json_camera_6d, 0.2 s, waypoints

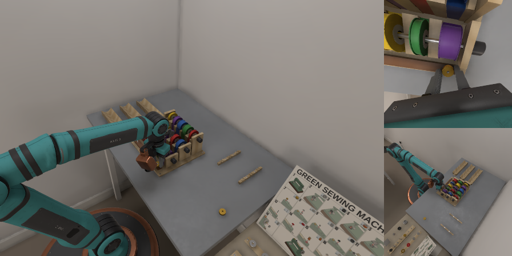R -159 160 1045, -6 79 61, 87 34 -36, 31. Camera 811, 6 -79 -61
{"arm": {"position": [-0.159, 0.160, 1.045], "rotation": [0.496, -0.506, 0.706, 0.866, 0.344, -0.362], "gripper": 0.031}}

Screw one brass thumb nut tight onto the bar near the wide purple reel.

{"arm": {"position": [-0.158, 0.151, 1.037], "rotation": [-0.212, -0.608, 0.766, 0.975, -0.080, 0.206], "gripper": 0.031}}
